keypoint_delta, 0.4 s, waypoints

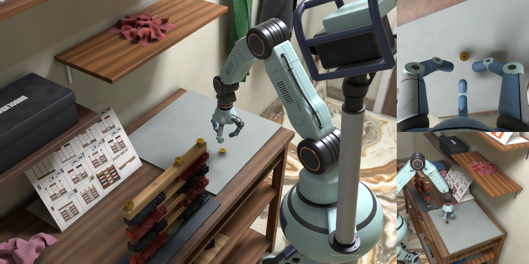R 92 1199 1509, 0 100 0, -99 0 -16, 38, tips 0 -27 133, 23 14 133, -23 13 132. Base. Camera 1289, 0 61 79, 100 1 0

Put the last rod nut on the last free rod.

R499522501486500522514501478t500500500i500500500m500500500 B500500500
